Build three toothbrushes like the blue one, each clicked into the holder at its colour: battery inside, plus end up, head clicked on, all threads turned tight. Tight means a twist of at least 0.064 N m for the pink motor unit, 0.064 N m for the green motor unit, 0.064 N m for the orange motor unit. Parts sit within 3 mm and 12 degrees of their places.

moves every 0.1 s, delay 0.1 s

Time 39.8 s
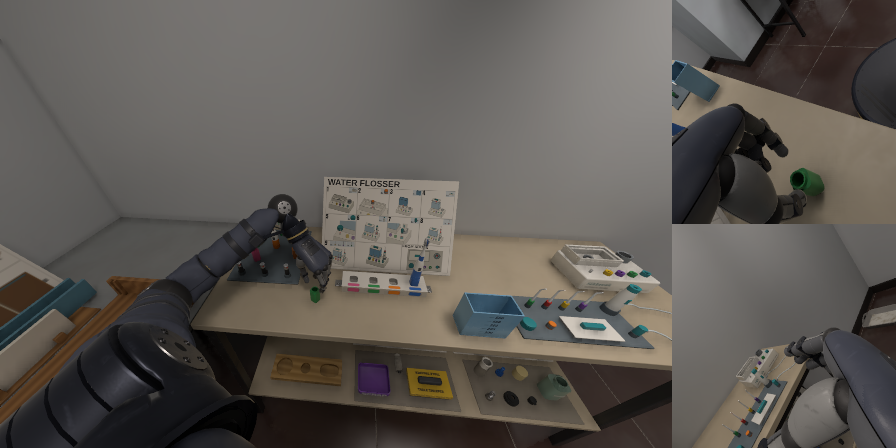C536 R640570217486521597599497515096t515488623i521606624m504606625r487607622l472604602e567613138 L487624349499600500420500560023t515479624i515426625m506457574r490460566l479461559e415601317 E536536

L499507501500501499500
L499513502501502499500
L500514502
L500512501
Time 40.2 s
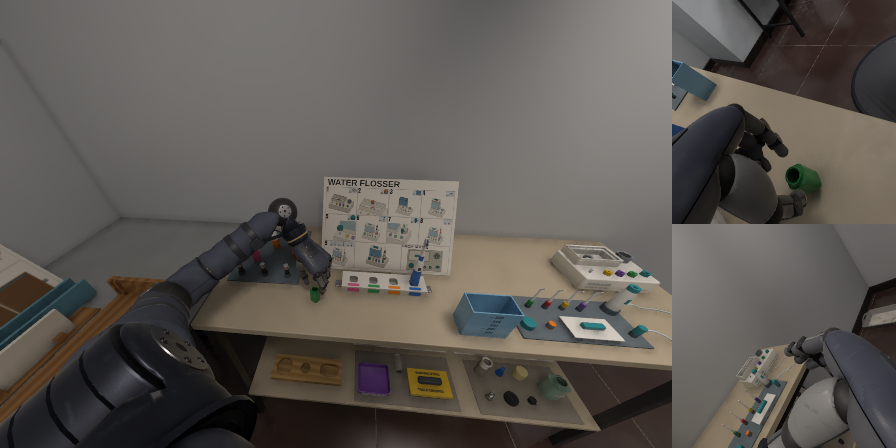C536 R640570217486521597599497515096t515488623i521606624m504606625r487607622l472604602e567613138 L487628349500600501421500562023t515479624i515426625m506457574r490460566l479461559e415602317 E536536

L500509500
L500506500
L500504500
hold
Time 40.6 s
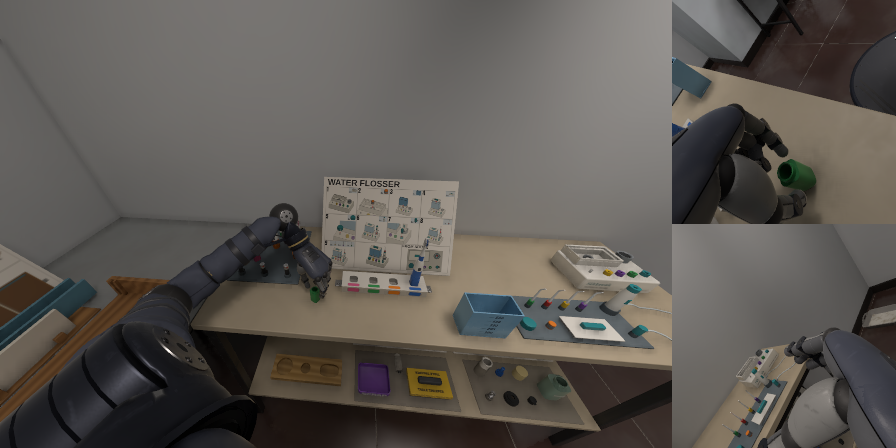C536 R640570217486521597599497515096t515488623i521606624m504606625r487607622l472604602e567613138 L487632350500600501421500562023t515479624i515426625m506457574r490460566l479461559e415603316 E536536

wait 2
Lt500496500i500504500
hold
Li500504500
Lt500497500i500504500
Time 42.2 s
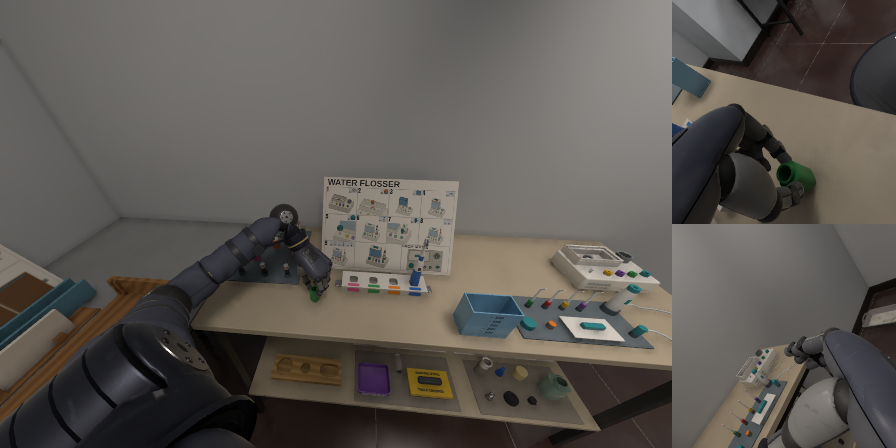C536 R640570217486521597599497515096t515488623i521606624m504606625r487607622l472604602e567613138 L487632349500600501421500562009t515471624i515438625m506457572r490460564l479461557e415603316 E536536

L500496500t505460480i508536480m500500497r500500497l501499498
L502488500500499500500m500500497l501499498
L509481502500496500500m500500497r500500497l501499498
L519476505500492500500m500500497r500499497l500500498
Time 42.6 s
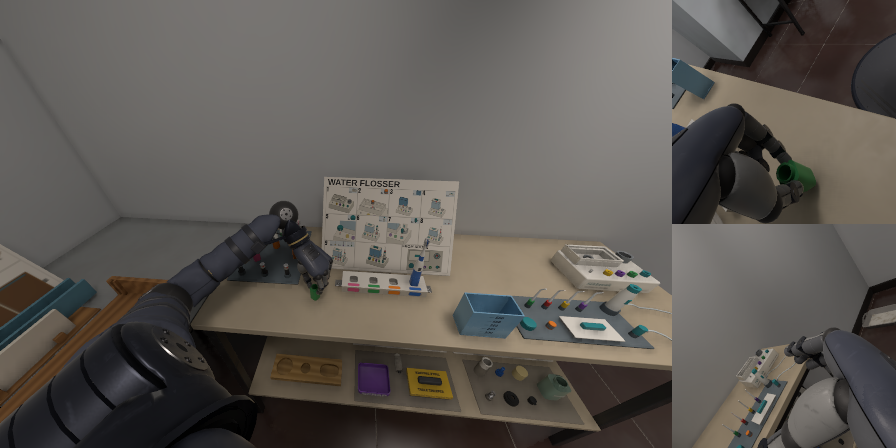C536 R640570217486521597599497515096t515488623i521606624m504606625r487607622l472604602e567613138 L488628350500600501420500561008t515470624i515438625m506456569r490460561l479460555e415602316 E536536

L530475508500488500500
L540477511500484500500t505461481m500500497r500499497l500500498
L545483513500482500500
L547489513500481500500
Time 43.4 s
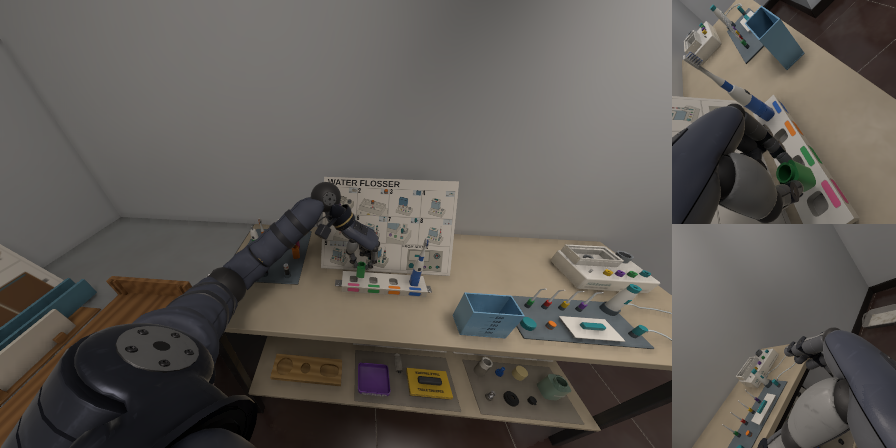C536 R640570217486521597599497515096t515488623i521606624m504606625r487607622l472604602e567613138 L522617359499600500402499518008t515470624i515438625m506455563r490458556l478459551e440604329 E536536

L521516506501493500500
L511516503500496500500r499499499
L504513501500498499500
hold
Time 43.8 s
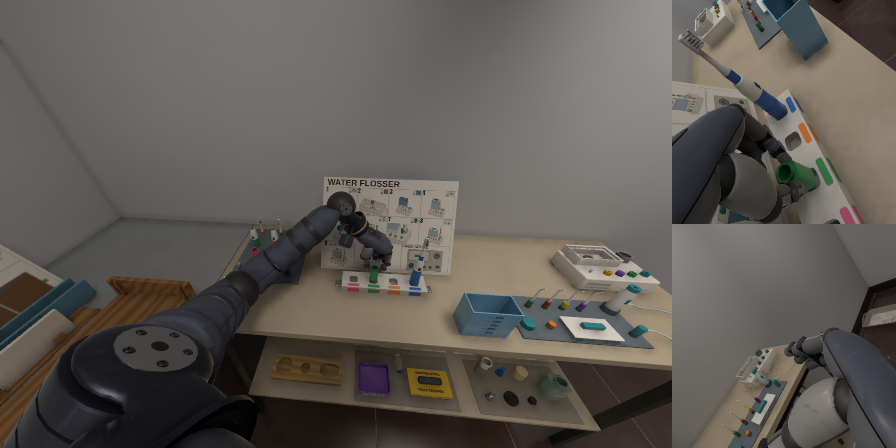C536 R640570217486521597599497515096t515488623i521606624m504606625r487607622l472604602e567613138 L531623362499600500400499508008t515470624i515438625m506455563r490458556l478458551e447606328 E536536

L499501500
hold
hold
L500501500500499500500
L500502499500498500500
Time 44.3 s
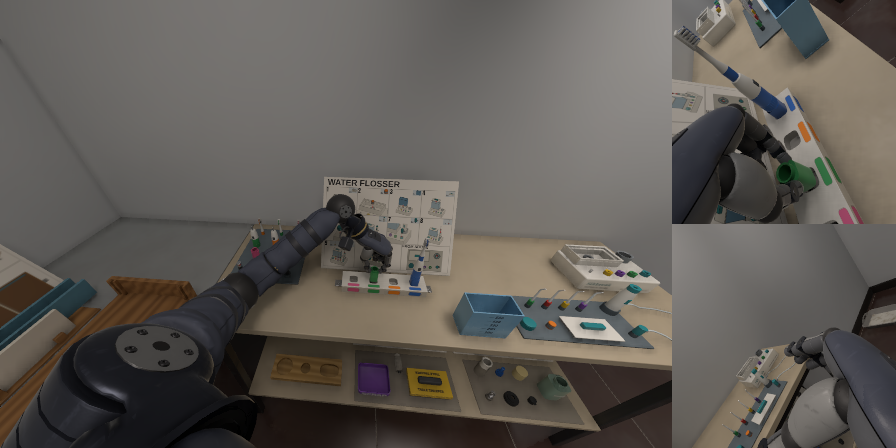C536 R640570217486521597599497515096t515488623i521606624m504606625r487607622l472604602e567613138 L531624362500600501400500507008t515470624i515438625m506455563r490457556l478458551e446607328 E536536

L500503499500498500500
L500503500
L500504500
L500506500
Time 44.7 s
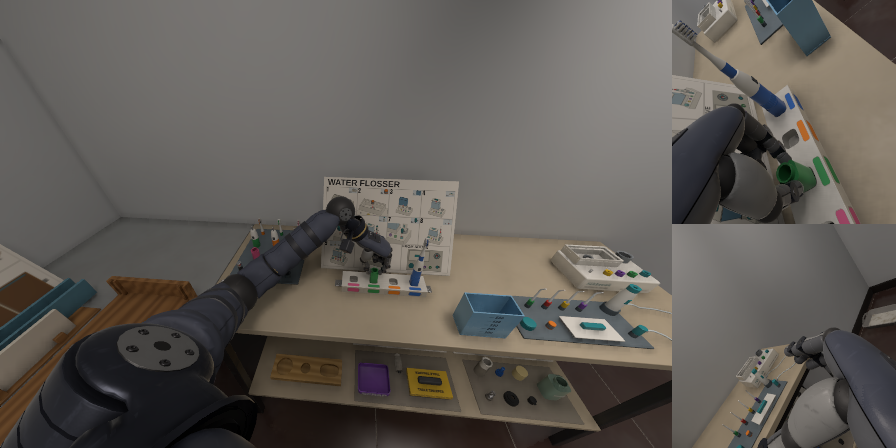C536 R640570217486521597599497515096t515488623i521606624m504606625r487607622l472604602e567613138 L531626362500600501400500506008t515470624i515438625m506455563r490457556l478458551e446608327 E536536

L500505500
hold
hold
L500505500
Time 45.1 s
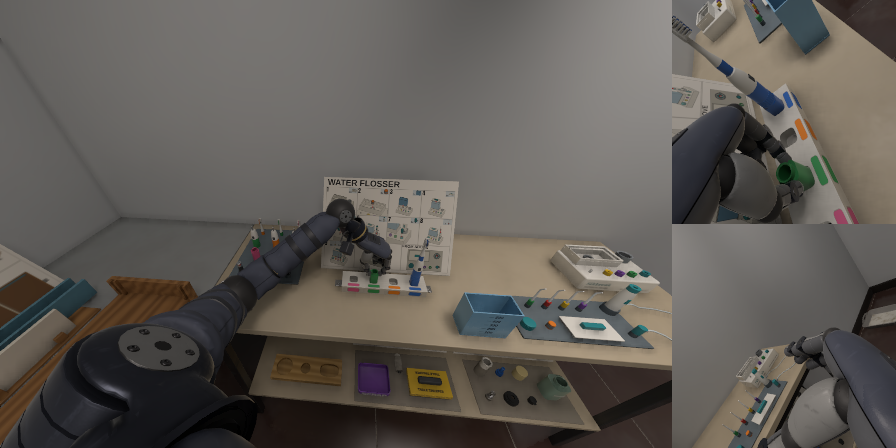C536 R640570217486521597599497515096t515488623i521606624m504606625r487607622l472604602e567613139 L531627362500600501400500506008t515470624i515438625m506455563r490457556l478458551e446608327 E536536

L500508500
L499510500
L499511500
L499510500
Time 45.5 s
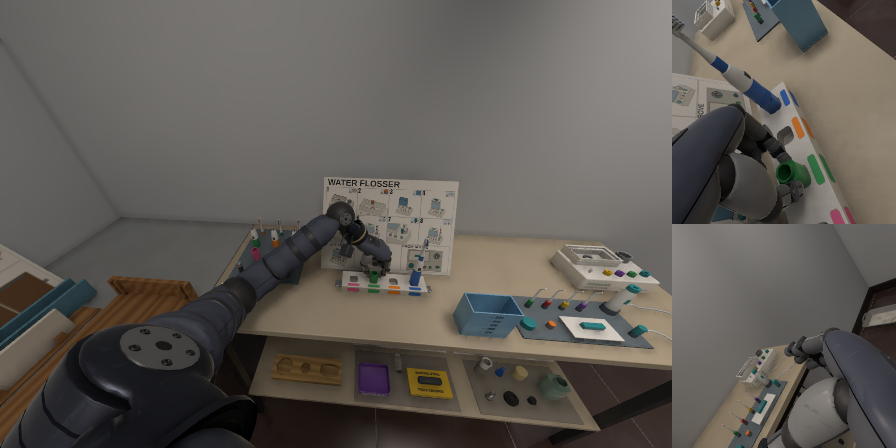C536 R640570217486521597599497515096t515488623i521606624m504606625r487607622l472604602e567613139 L531629362500600501400500506008t515470624i515438625m506455563r490457556l478458551e445609326 E536536

L499511500500500501500
L499512501
L499514501
L499515501
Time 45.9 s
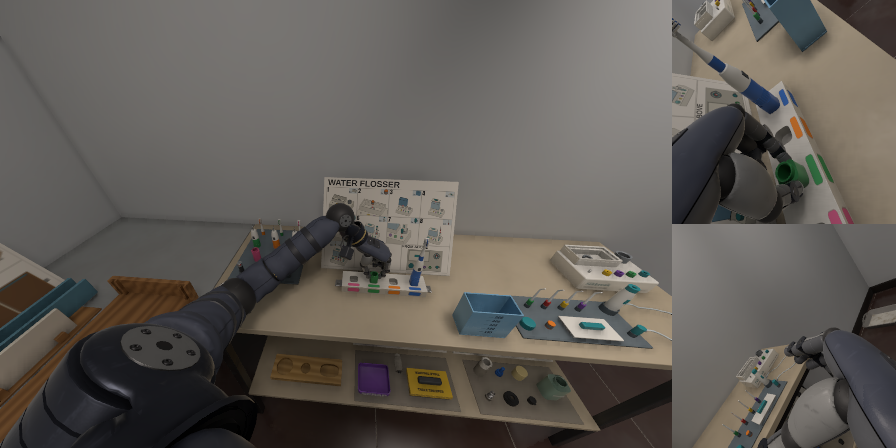C536 R640570217486521597599497515096t515488623i521606624m504606625r487607622l472604602e567613139 L531630362501600501400501506008t515470624i515438625m506455563r490457556l478458551e445610326 E536536

L499515501
L499515501
L499512501
L499509500
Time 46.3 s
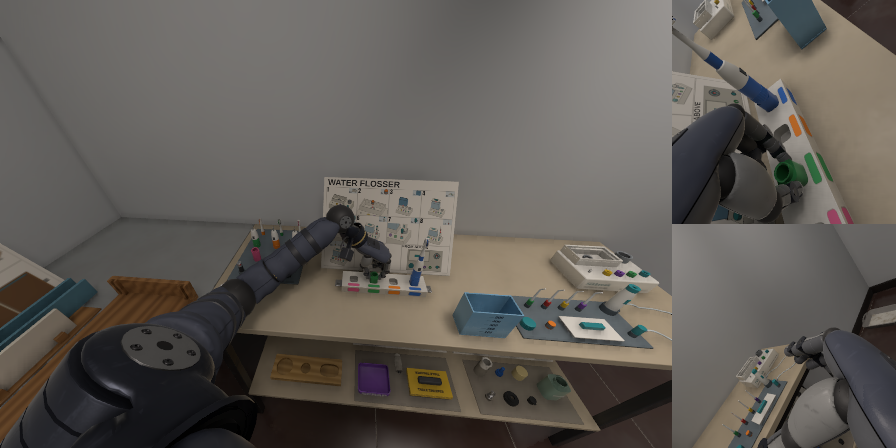C536 R640570217486521597599497515096t515488623i521606624m504606625r487607622l472604602e567613139 L531631362501600502400501506008t515470624i515438625m506455563r490457556l478458551e445610326 E536536

L499506500
L499506500
L499506500
hold
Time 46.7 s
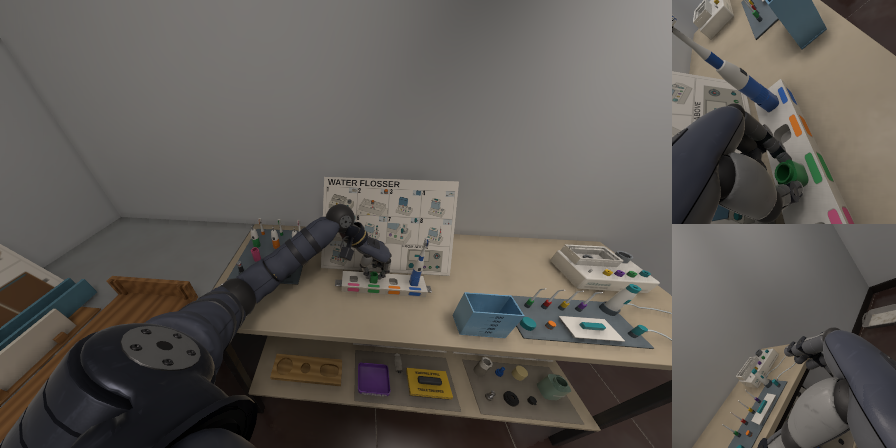C536 R640570217486521597599497515096t515488623i521606624m504606625r487607622l472604602e567613139 L531630362500600501400500506008t515470624i515438625m506455563r490457556l478458551e445610326 E536536

hold
L499502500
L500499501
L500499501
hold
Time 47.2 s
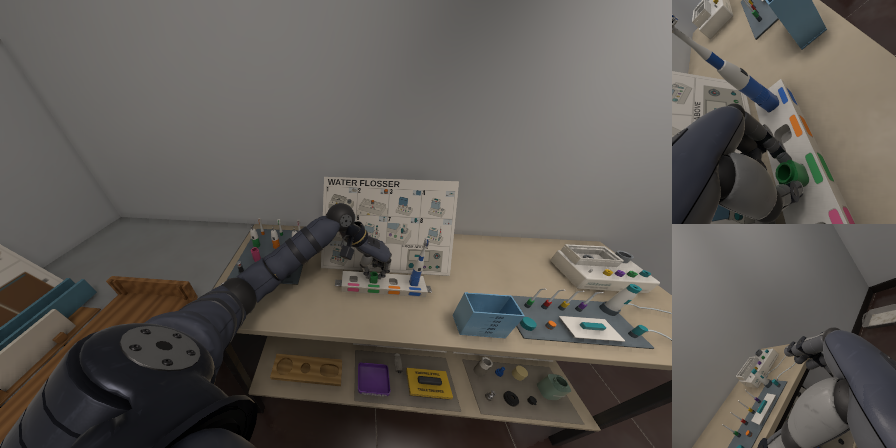C536 R640570217486521597599497515096t515488623i521606624m504606625r487607622l472604602e567613138 L531630362500600501400500506008t515470624i515438625m506455563r490457556l478458551e445609326 E536536

L499499500
hold
Lt503469487i505529486
Lt501489497i502511497
Lt500501500i500499500
Lt500502500i499498500
Lt500503500i499498500
Lt500504500i500497500
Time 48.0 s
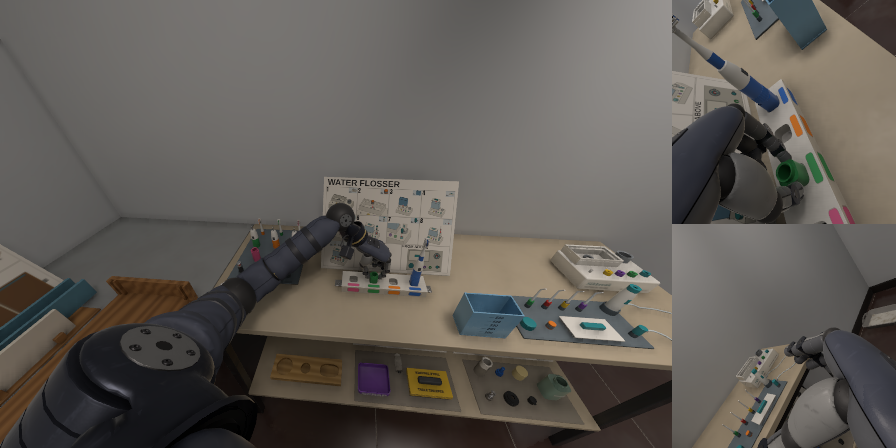C536 R640570217486521597599497515096t515488623i521606624m504606625r487607622l472604602e567613138 L531630362500600501400500506012t515472624i516435625m506455563r490457556l478458551e445609326 E536536

Lt500509500i500490500m500501505r500501504l500501502
Lt500507500m500500506r500501503l501502505
Li500495500m500500506r500502507l500501504
Lt500501500m500500506r500501504
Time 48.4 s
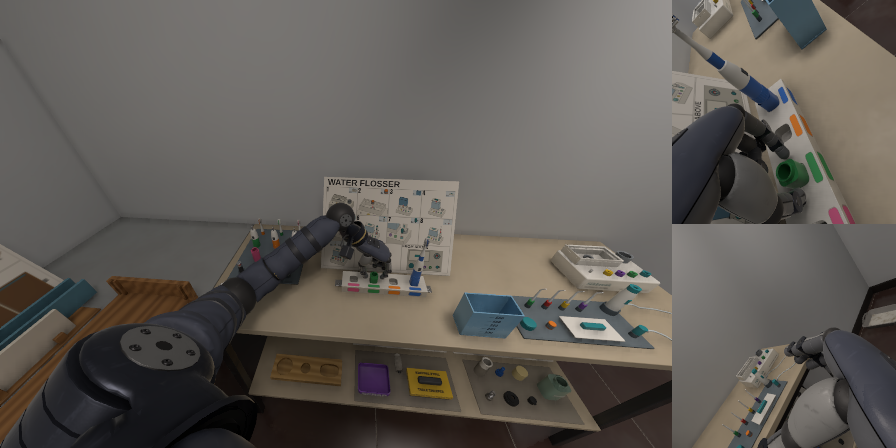C536 R640570217486521597599497515096t515488623i521606624m504606625r487607622l472604602e567613138 L531630362500600501400500506023t515479624i515427625m506456567r490458558l478460553e445609326 E536536

L500498500m500501505l501502503
L500490500r500500502l501501503
L499482500m500500502l501501503
L494481502500499500500r500500502
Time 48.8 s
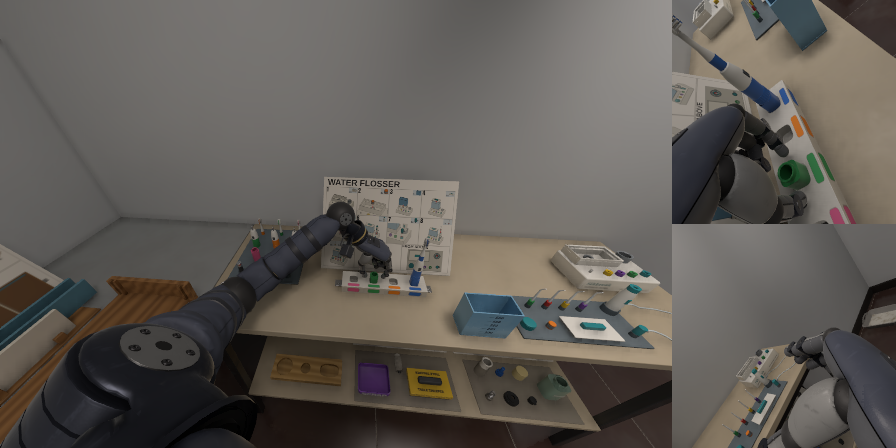C536 R640570217486521597599497515096t515488623i521606624m504606625r487607622l472604602e567613138 L531628362500600501400500506024t515480624i516426625m506457573r490460563l479461557e445609326 E536536

L487483504500498500500r500500502
L475484507500496500500l500500501e484496499
L463486510499494500500
L455487512499492500500r500500501
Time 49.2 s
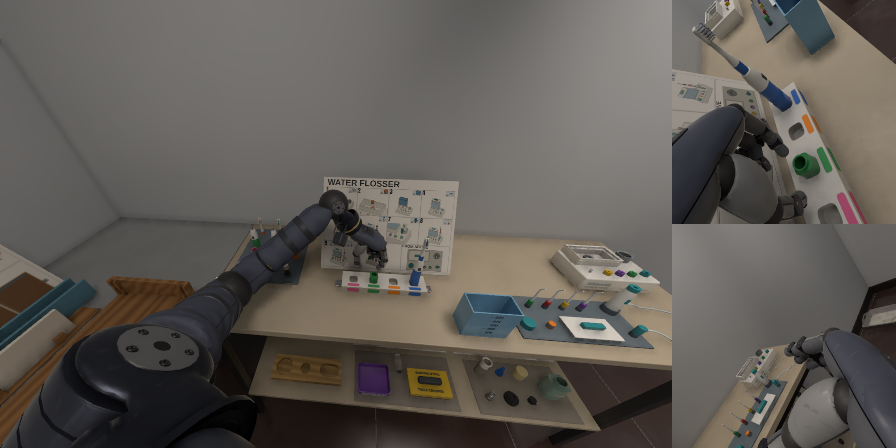C536 R640570217486521597599497515096t515488623i521606624m504606625r487607622l472604602e567613138 L524620363500600501400499502024t515480624i516426625m506456574r490460565l479461559e441606327 E536536

L450489514500491500500
L449492514500490500500
L449494514500489500500
L448496515500488500500
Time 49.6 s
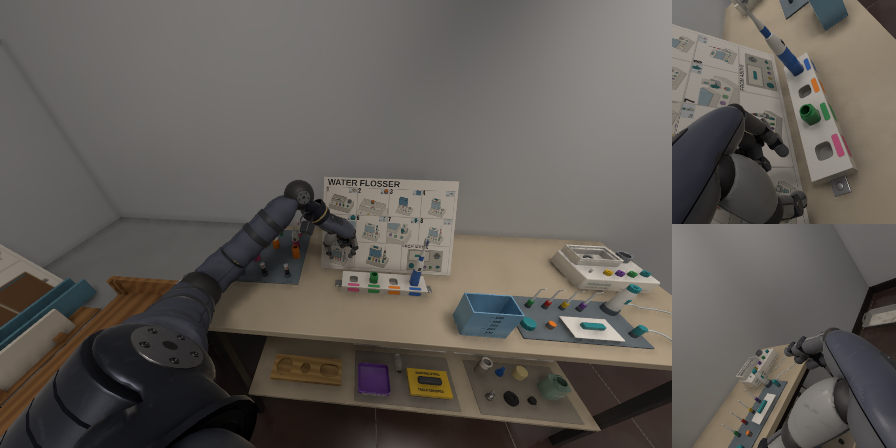C536 R640570217486521597599497515096t515488623i521606624m504606625r487607622l472604602e567613138 L503615369500600501401500488024t515480624i516426625m506456574r490460566l478461560e425602324 E536536

L448497515499488501500
L448498515499488501500e473493483
L448500515500488500500
L449502514500489500500
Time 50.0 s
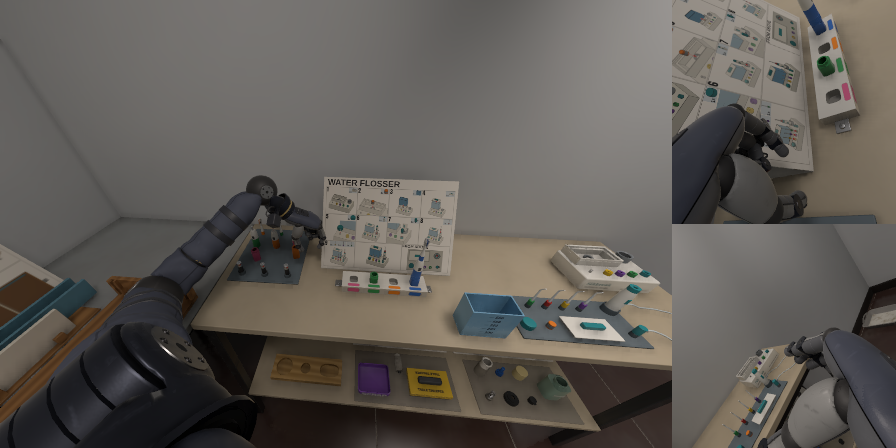C536 R640570217486521597599497515096t515488623i521606624m504606625r487607622l472604602e567613138 L480614376500600500405500470024t515480624i516426625m506456574r490460566l478461560e410597316 E536536

L449502514500489501500
L448504515500489501500
L449506515500490501500
L452508513500491501500
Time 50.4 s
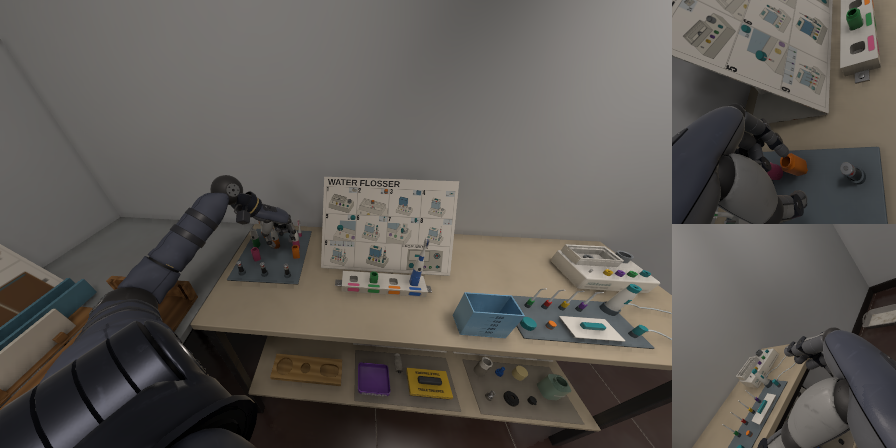C536 R640570217486521597599497515096t515488623i521606624m504606625r487607622l472604602e567613138 L457614382500600500411501454024t515480624i516426625m506456574r490460566l478461560e403597308 E536536

L457509512500492501500
L465510510500494500500
L474512508500496500500
L484512505500497501500
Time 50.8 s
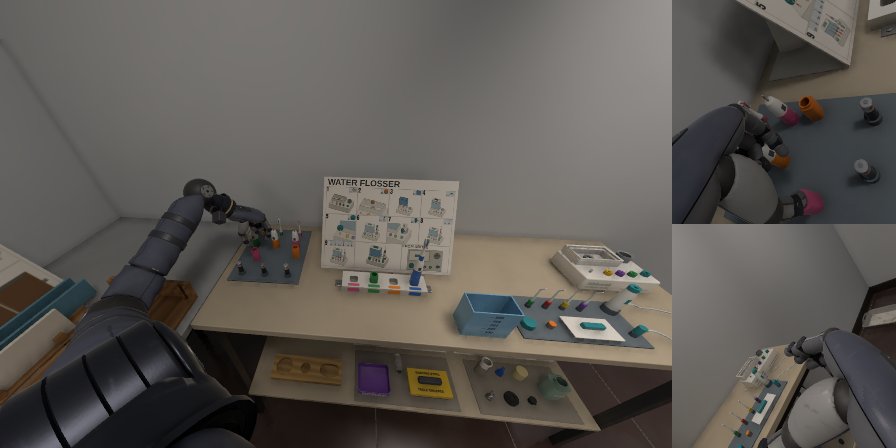C536 R640570217486521597599497515096t515488623i521606624m504606625r487607622l472604602e567613138 L438618387500600500417501444024t515480624i516426625m506456574r490460566l478461560e401598305 E536536

L491511503
L496507501
hold
hold
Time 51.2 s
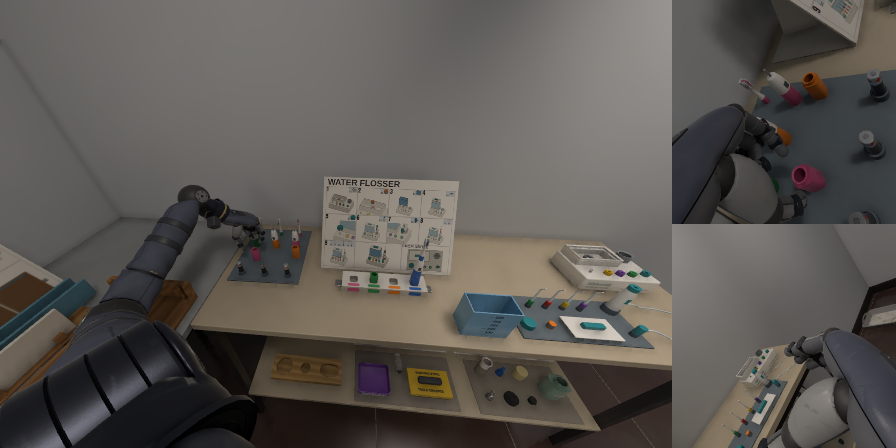C536 R640570217486521597599497515096t515488623i521606624m504606625r487607622l472604602e567613138 L433623389500600500419500442024t515480624i516426625m506456574r490460566l478461560e401599304 E536536

hold
L501506500
L501512500
L501514500499500499500
L500512500
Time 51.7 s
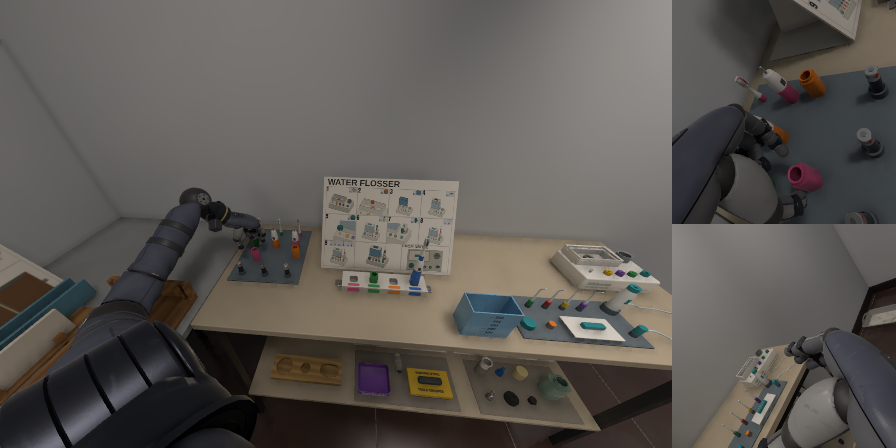C536 R640570217486521597599497515096t515488623i521606624m504606625r487607622l472604602e567613138 L433625389500600500419500442024t515480624i516426625m506456574r490460566l478461560e401600303 E536536

L500509500
L500507500
hold
L500501500
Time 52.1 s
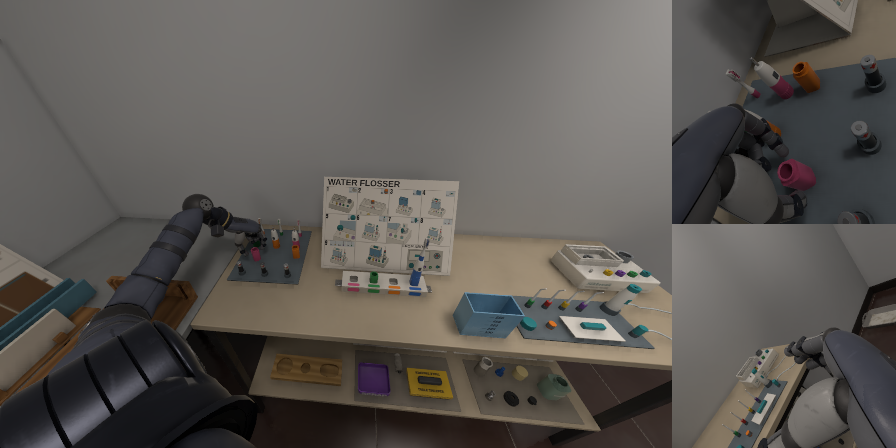C536 R640570217486521597599497515096t515488623i521606624m504606625r487607622l472604602e567613138 L433630389500600499419500442024t515480624i516426625m506456574r490460566l478461560e402602303 E536536

hold
hold
Lt500495500i500505500
hold
Li500505500
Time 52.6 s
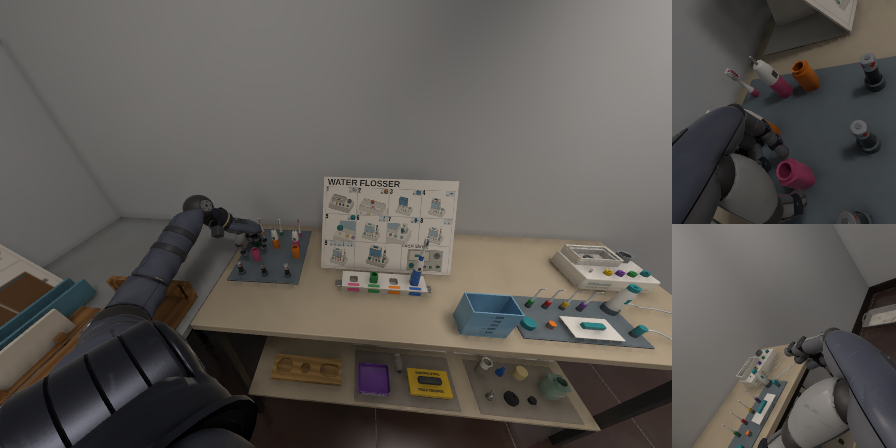C536 R640570217486521597599497515096t515488623i521606624m504606625r487607622l472604602e567613138 L433630389500600499419500442021t515478624i516429625m506456574r490460566l478461560e402602302 E536536

Lt500496500i500505500
Li500505500
Lt500496500i500505500
Lt500496500i500505500
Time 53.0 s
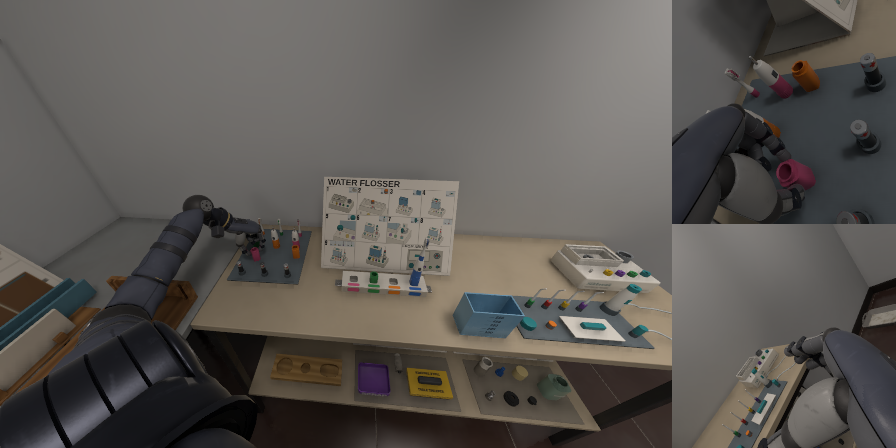C536 R640570217486521597599497515096t515488623i521606624m504606625r487607622l472604602e567613138 L433630389500600499419500442013t515473624i516434626m506456574r490460566l478461560e402602302 E536536

Lt500496500i500505500
Lt501493498i501509497r500500499
Lt502477492i504523490m500500497r500500497l501499498
Lt504464483i507535481
Lt505460481i507536480m500500497r500500497l501499497
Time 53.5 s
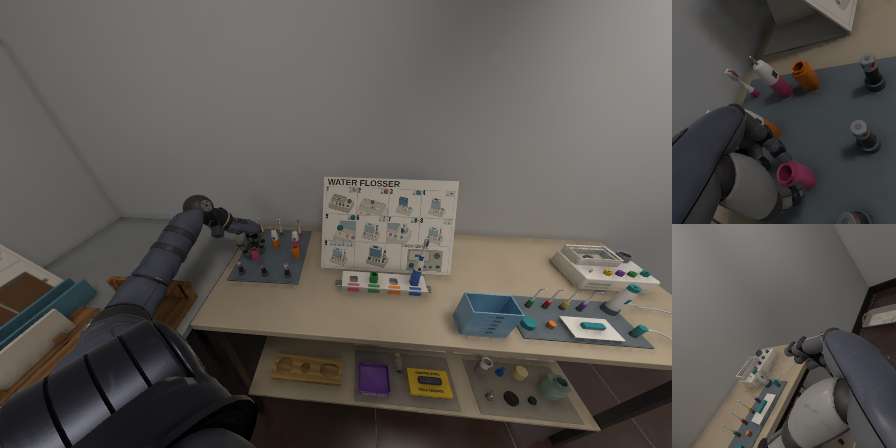C536 R640570217486521597599497515096t515488623i521606624m504606625r487607622l472604602e567613138 L433630389500600499419500442010t515472624i516438625m506456574r490460565l478461559e402602302 E536536

L501497499i506537480m500500497r500500497
L502491499m500500497l501500498
L508486498501502500500m500500497r500500497l500500498
L517483495500504500500i507538479m500500497l500500498
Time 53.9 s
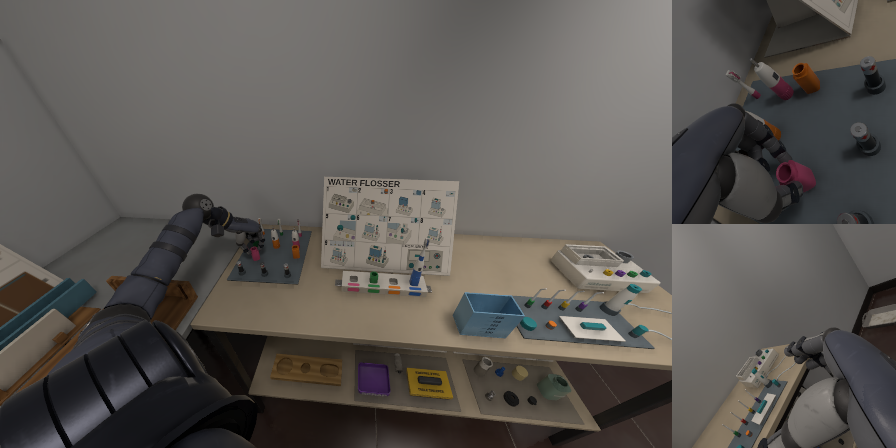C536 R640570217486521597599497515096t515488623i521606624m504606625r487607622l472604602e567613138 L433628389500600499419500442008t515470624i516438625m506456569r490459562l479460556e402601303 E536536

L527483491500506500500
L536483488500508500500m500500497r500499497l500499498
L542485486500510500500
L546487486500511500500m500500497l500499498
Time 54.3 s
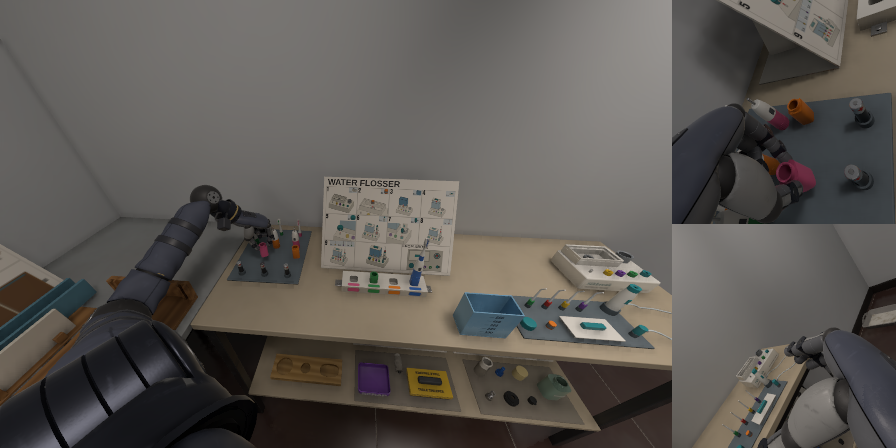C536 R640570217486521597599497515096t515488623i521606624m504606625r487607622l472604602e567613138 L445621385500600500414500449008t515470624i516438625m507456566r490459559l479460554e402600305 E536536

L548490485499512500500
L548493485499513500500m500499498r500499499l500499498
L548495485500513499500
L548496484500513499500
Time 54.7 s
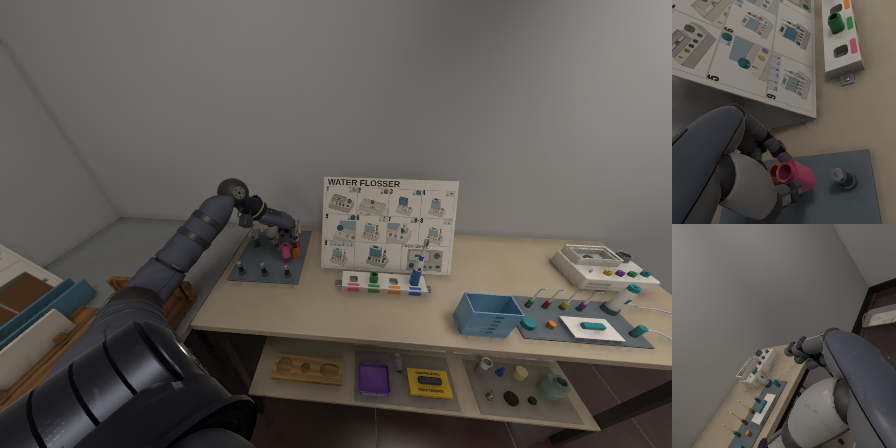C536 R640570217486521597599497515096t515488623i521606624m504606625r487607622l472604602e567613138 L468616378499600499405499468008t515470624i516438625m507455563r490458557l478459551e407597313 E536536

L548497484500513499500r500499499
L548499485500513499500
L548502485500513499500
L548503485500512500500
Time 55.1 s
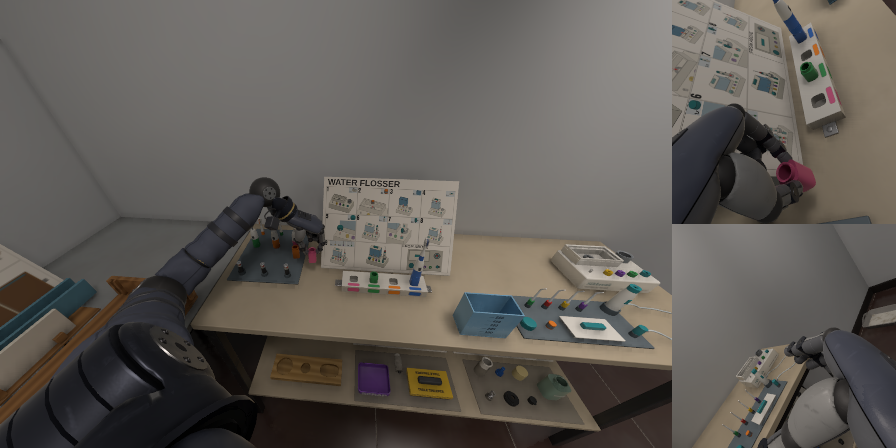C536 R640570217486521597599497515096t515488623i521606624m504606625r487607622l472604602e567613138 L487615372499600499401499486008t515470624i516438625m507455563r490457556l478458551e414599319 E536536

L545505485499510500500
L540507487499509499500
L534509489500507499500
L526511492500505499500
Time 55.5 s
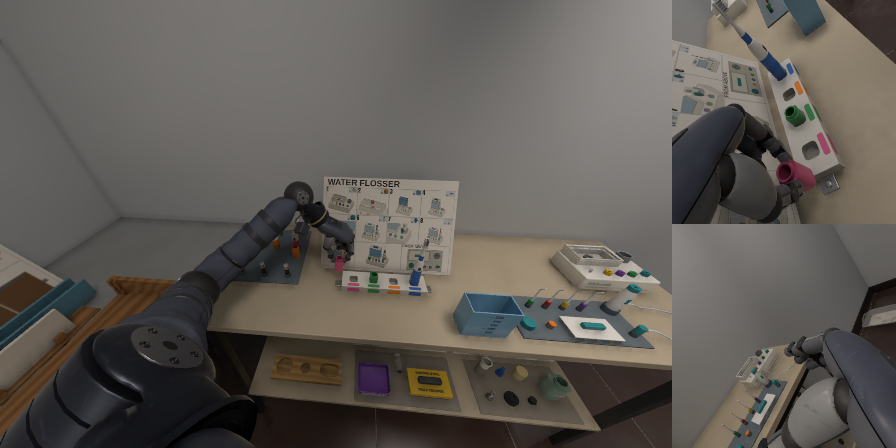C536 R640570217486521597599497515096t515488623i521606624m504606625r487607622l472604602e567613138 L507618365499600499400499502008t515470624i516438625m507455563r490457556l478458551e428602325 E536536

L517512494500503500500
L509512497
L504509499500501499500
hold
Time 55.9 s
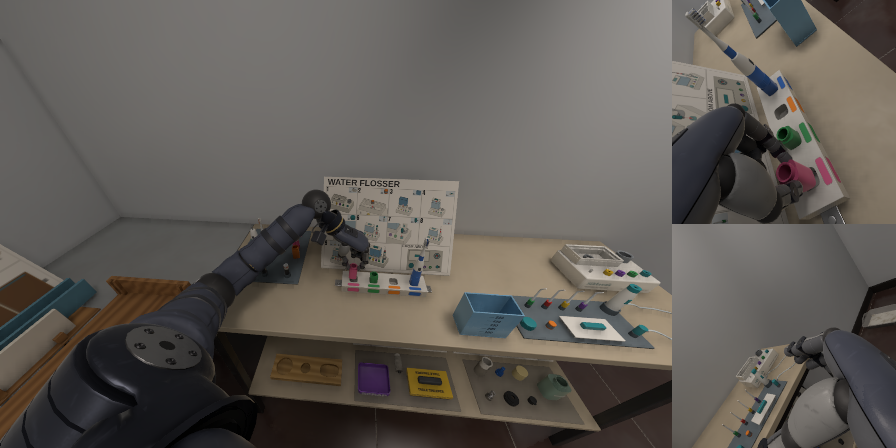C536 R640570217486521597599497515096t515488623i521606624m504606625r487607622l472604602e567613138 L515623363499600499400499507008t515470624i516438625m507455563r490457556l478458551e434605325 E536536

hold
hold
hold
L500501500501498500500
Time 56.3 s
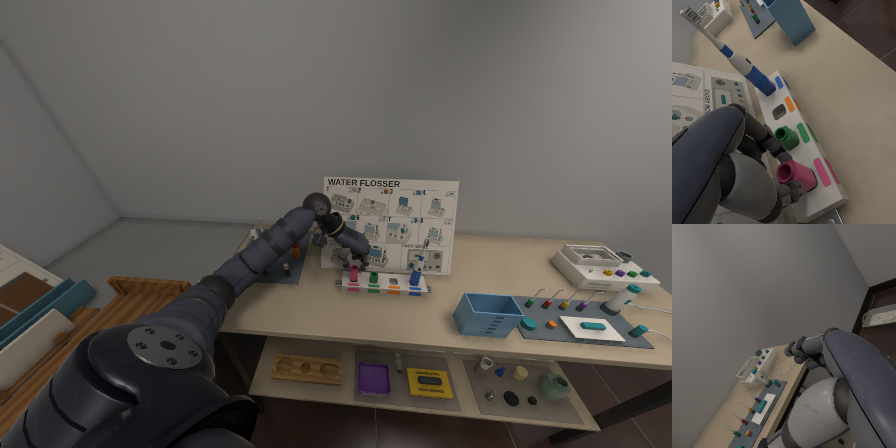C536 R640570217486521597599497515096t515488623i521606624m504606625r487607622l472604602e567613138 L516624363500600499400500508008t515470624i516438625m507455563r490457556l478458551e434606325 E536536

L500502500501497499500
L499503500501498499500
L499503500
L500505500
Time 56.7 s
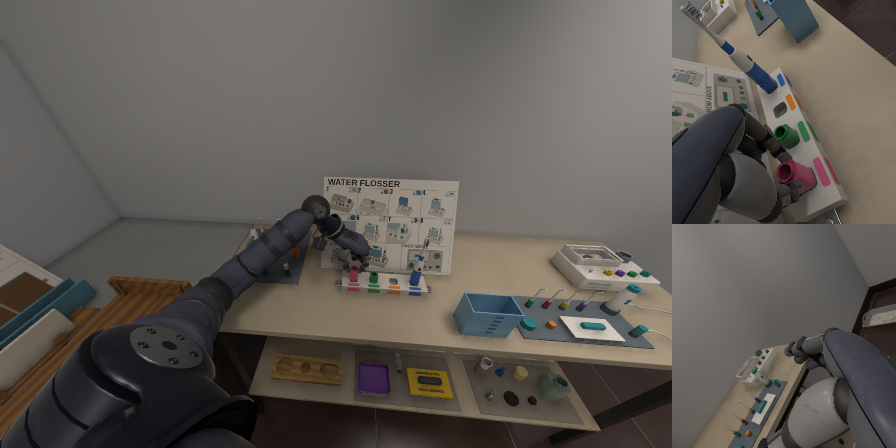C536 R640570217486521597599497515096t515488623i521606624m504606625r487607622l472604602e567613138 L516625363501600500400501505008t515470624i516438625m507455563r490457556l478458551e433607324 E536536

L500506500
L500504500
hold
hold
L500505500
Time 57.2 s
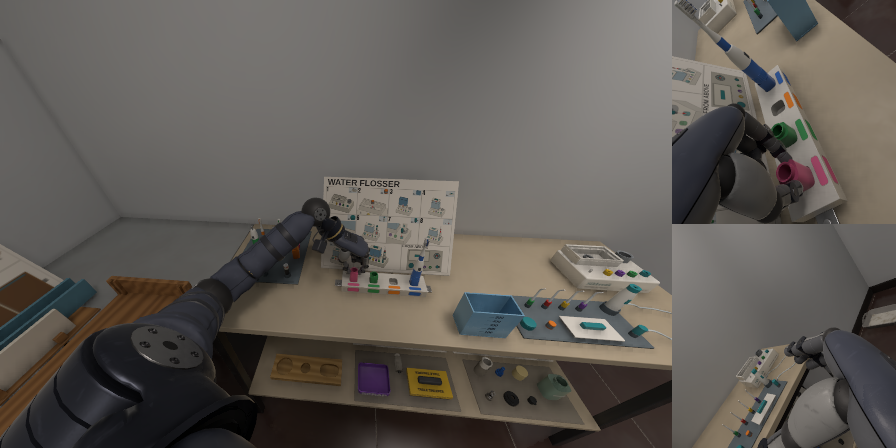C536 R640570217486521597599497515096t515488623i521606624m504606625r487607622l472604602e567613138 L516627363501600500400501505008t515470624i516438625m507455563r490457556l478458551e433607323 E536536

L500508500
L499509500
L499510500
L499509500
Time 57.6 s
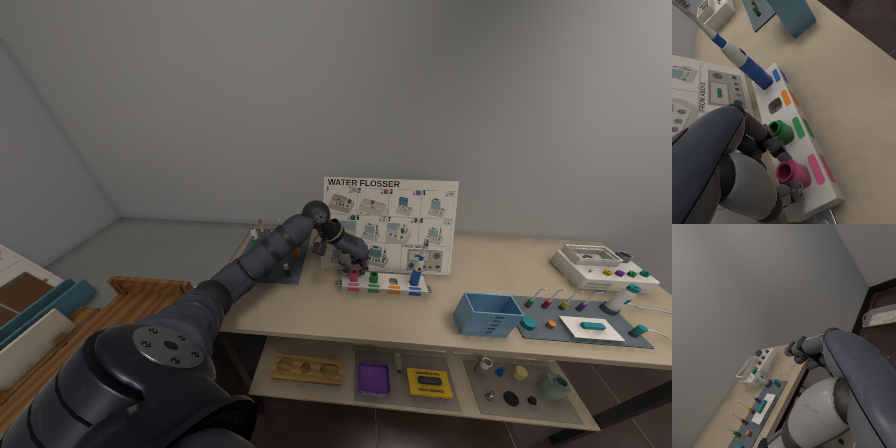C536 R640570217486521597599497515096t515488623i521606624m504606625r487607622l472604602e567613139 L516629363501600500400501505008t515470624i516438625m507455563r490457556l478458551e433608323 E536536

L499511500
L499512500
L499513501
L499514501
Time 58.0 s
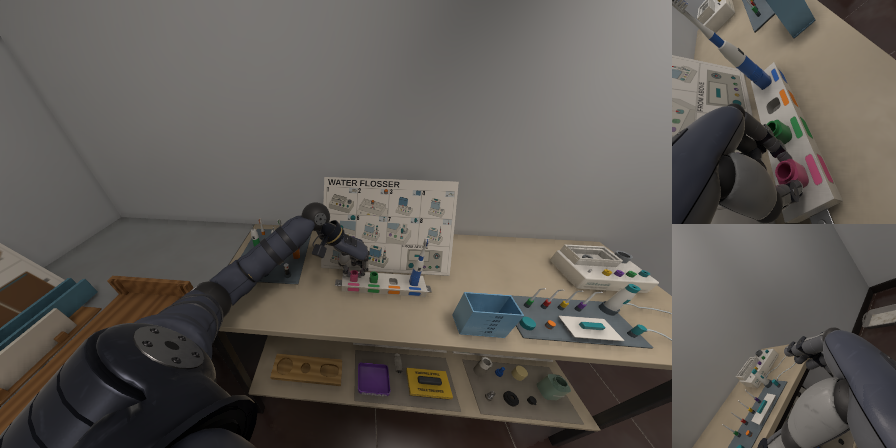C536 R640570217486521597599497515096t515488623i521606624m504606625r487607622l472604602e567613139 L516630363502600501400502505008t515469624i516438625m507455563r490457556l478458551e432608323 E536536

L499514501
L499512500
L499512500
L500509500
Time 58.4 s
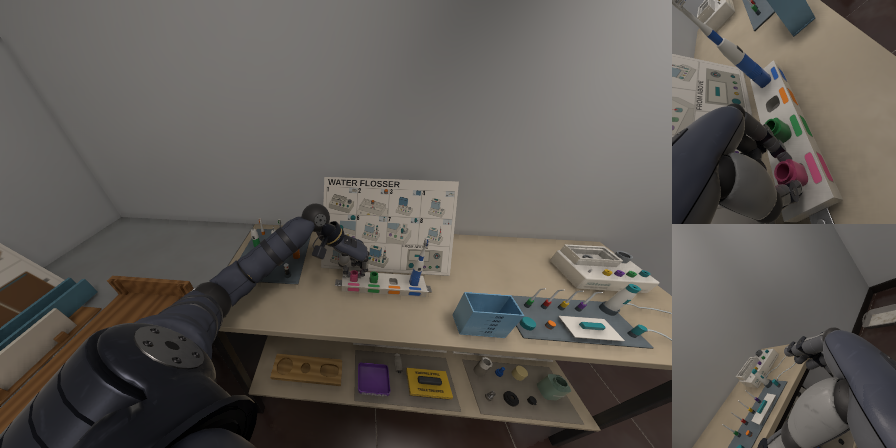C536 R640570217486521597599497515096t515488623i521606624m504606625r487607622l472604602e567613139 L516630363502600501400502505008t515469624i516438625m507455563r490457556l478458551e432609323 E536536

L500506500
hold
hold
hold
L500502500
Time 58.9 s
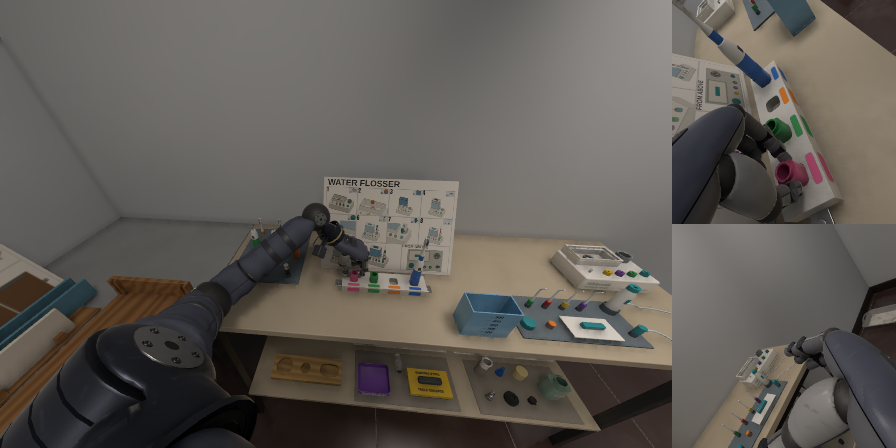C536 R640570217486521597599497515096t515488623i521606624m504606625r487607622l472604602e567613139 L516630363501600501400501505008t515469624i516438625m507455563r490457556l478458551e432608323 E536536

L500498500e503501500
hold
L500499500
hold
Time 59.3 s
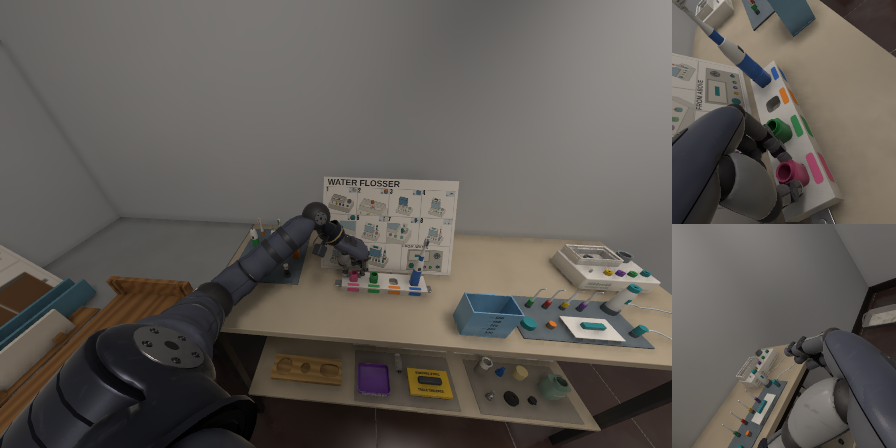C536 R640570217486521597599497515096t515488623i521606624m504606625r487607622l472604602e567613138 L516630363501600500400501505008t515470624i516438625m507455563r490457556l478458551e433609322 E536536

hold
Lt503470488i505530486
Lt501489497i502511497
Lt500501500i500499500
Lt500502500i499498500
Lt500503500i499497500
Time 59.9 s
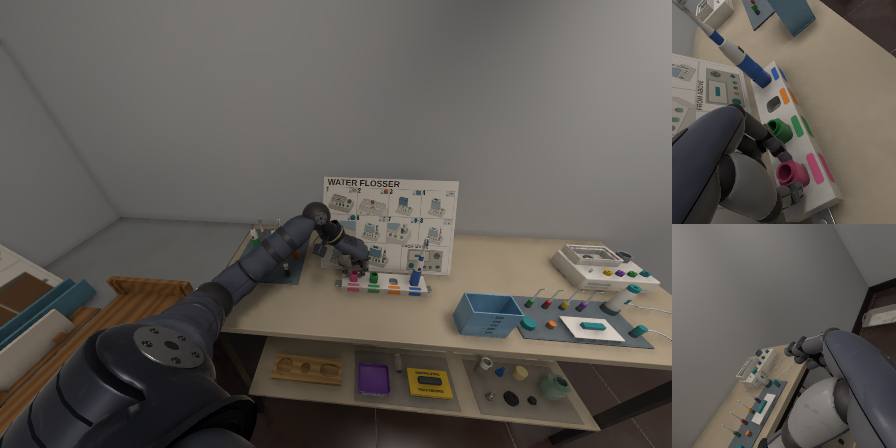C536 R640570217486521597599497515096t515488623i521606624m504606625r487607622l472604602e567613138 L516630363501600500400501505012t515472624i516435626m507455563r490457556l478458551e433609322 E536536

Lt500503500i500497500
Lt500509500i500491500m500501505r500500503l500502504
Lt500507500i500493500m500501506r500501504l500501503
Lm500500506r500502507l501502506
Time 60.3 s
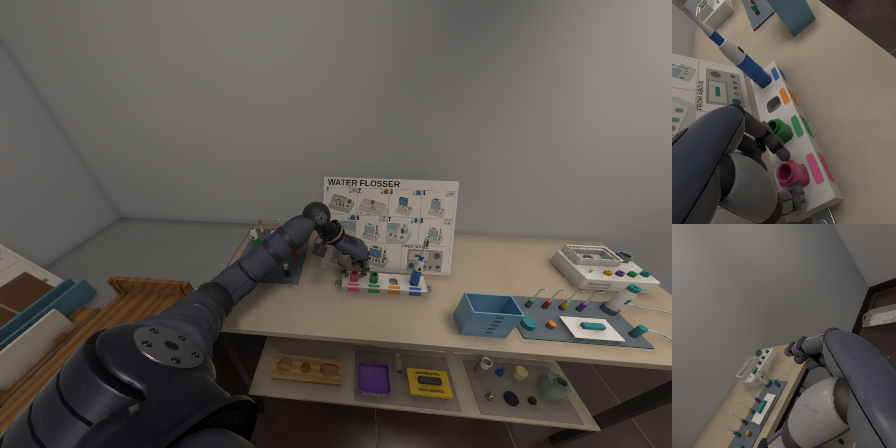C536 R640570217486521597599497515096t515488623i521606624m504606625r487607622l472604602e567613138 L516630363501600500400501505020t515478624i516429626m507456565r490457557l478459552e433609322 E536536

Lm500500506r500501504l501501503
L500498500m500500505r499499503l500500502
L500490500m500501504r500500502l500500502
L499482499500499500500r500500502
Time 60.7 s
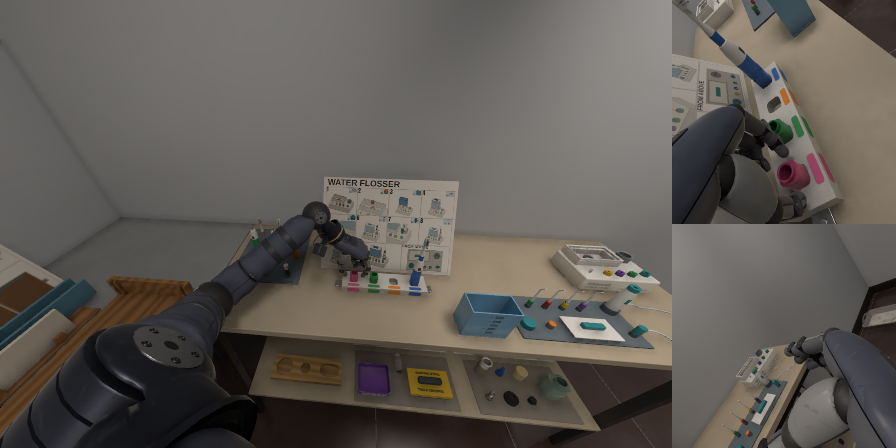C536 R640570217486521597599497515096t515488623i521606624m504606625r487607622l472604602e567613138 L516628363501600500400501505024t515480624i515427626m507456573r490458563l478460557e433608323 E536536

L496482495500494500500
L493486491499487500500r500501501l501500502
L486488488499479500500r500501501
L480488487500471500500r500501501
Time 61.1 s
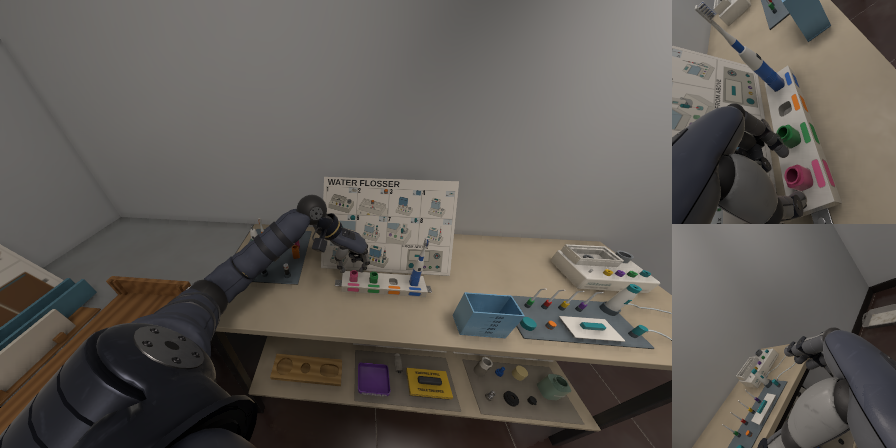C536 R640570217486521597599497515096t515488623i521606624m504606625r487607622l472604602e567613138 L513621360501600500400501491024t515481624i515427626m507457574r490459565l479461559e430607322 E536536

L475488489500464500500e473501482
L472488493500459500500r500500501e479502483
L471490498499456500500e486502487
L472493503499456500500e494503492
